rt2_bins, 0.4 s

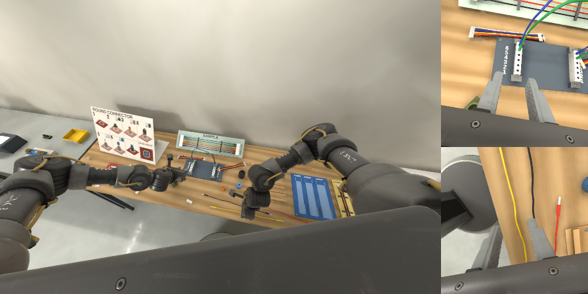R 285 -143 78, 5 13 -99, 94 -33 0, 37. L 522 140 115, 59 -26 -77, -41 -91 0, 33. Base. Camera 123 -11 830, 59 -8 -80, -14 -99 0

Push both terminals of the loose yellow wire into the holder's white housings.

0 128 128 109 128 128 125 220 128 128 128 128 128 128 179 128 128 128
